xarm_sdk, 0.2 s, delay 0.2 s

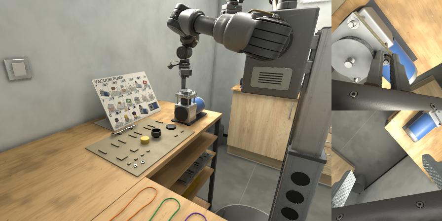R 338 -302 532, 0 0 -100, 53 85 1, 110. L 514 -81 194, 0 0 -100, 59 -81 0, 12. Base. Camera -9 886 444, 53 -78 -34, -83 -56 0
right.set_servo_cartesian([337.7, -302.0, 532.0, 179.7, 0.1, 148.1])
right.set_gripper_position(850)
left.set_servo_cartesian([514.1, -81.3, 194.3, 179.9, 0.0, 36.2])
left.set_gripper_position(95)
base.move(0.0, 0.0, 0.0)

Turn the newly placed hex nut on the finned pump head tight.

right.set_servo_cartesian([337.7, -302.4, 531.9, 179.7, 0.1, 148.1])
left.set_servo_cartesian([514.5, -86.1, 194.1, 179.9, 0.0, -20.6])
left.set_gripper_position(64)
